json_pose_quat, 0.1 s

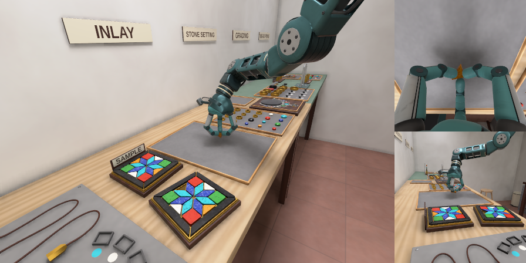R 512 -20 36, 2 0 -100, -15 -99 -1, 13, tips 0 -15 136, 12 7 137, -13 7 137. Base. Camera 12 416 352, 76 -50 -41, -57 -82 -5
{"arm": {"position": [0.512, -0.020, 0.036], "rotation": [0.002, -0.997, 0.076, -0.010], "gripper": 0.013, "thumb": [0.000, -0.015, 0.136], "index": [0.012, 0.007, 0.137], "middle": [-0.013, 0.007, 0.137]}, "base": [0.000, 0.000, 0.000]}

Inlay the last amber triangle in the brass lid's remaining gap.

{"arm": {"position": [0.507, -0.011, 0.037], "rotation": [0.003, -1.000, -0.005, -0.010], "gripper": 0.000, "thumb": [0.000, -0.008, 0.132], "index": [0.002, 0.002, 0.129], "middle": [-0.003, 0.002, 0.129]}}
